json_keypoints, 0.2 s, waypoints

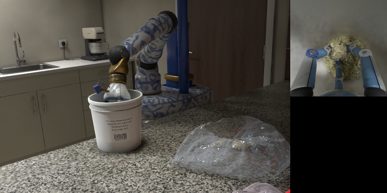R 522 426 70, 33 31 -89, -20 -90 -38, 32, tips 0 -22 148, 20 12 147, -23 15 148. Camera 962 1215 404, -57 -78 -25, -80 60 -5
{"arm": {"points": [482.1, 389.7, 176.7, 527.1, 450.1, 79.6, 516.6, 402.8, 59.5], "thumb": [0.0, -22.0, 147.5], "index": [20.2, 11.9, 146.6], "middle": [-22.9, 14.7, 147.5]}}

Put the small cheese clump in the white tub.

{"arm": {"points": [482.3, 389.7, 176.8, 529.6, 460.6, 84.2, 514.4, 392.3, 55.1], "thumb": [0.0, -35.7, 146.5], "index": [30.7, 18.1, 146.7], "middle": [-31.1, 17.8, 146.5]}}
